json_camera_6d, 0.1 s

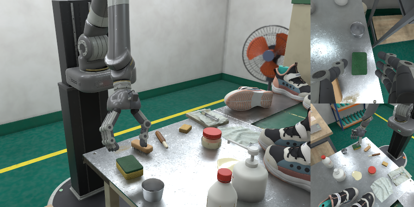R -90 129 964, 11 99 -13, -90 5 -43, 83, tips 0 -55 176, 30 52 178, 0 52 178, -30 52 178. Camera 1351, 1 -94 -35
{"arm": {"position": [-0.090, 0.129, 0.964], "rotation": [0.423, -0.162, -0.892, -0.899, 0.046, -0.435], "gripper": 0.083, "thumb": [0.000, -0.055, 0.176], "index": [0.030, 0.052, 0.178], "middle": [0.000, 0.052, 0.178], "ring": [-0.030, 0.052, 0.178]}}

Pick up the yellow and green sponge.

{"arm": {"position": [-0.089, 0.128, 0.966], "rotation": [0.423, -0.163, -0.892, -0.900, 0.043, -0.434], "gripper": 0.084, "thumb": [0.000, -0.054, 0.176], "index": [0.030, 0.052, 0.178], "middle": [0.000, 0.052, 0.178], "ring": [-0.030, 0.053, 0.178]}}
